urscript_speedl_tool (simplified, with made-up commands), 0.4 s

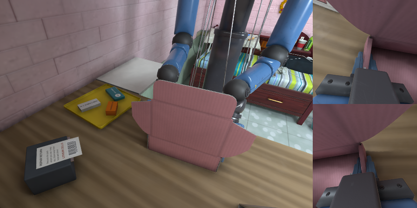R 9 466 454, -20 83 -52, -94 -1 35, 12. L 226 472 375, -20 83 -52, -93 0 36, 13. Base. Camera 1300, 3 58 81, 100 -5 0

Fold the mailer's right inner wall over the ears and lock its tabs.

right: speedl(in_tool([-0.016, -0.001, 0.022, 0.01, -0.01, 0.01]), a=5)
right: rq_move(181)
left: speedl(in_tool([0.000, 0.000, 0.000, 0.00, 0.00, 0.00]), a=5)
left: rq_move(245)
set_base([0.000, 0.000, 0.000])
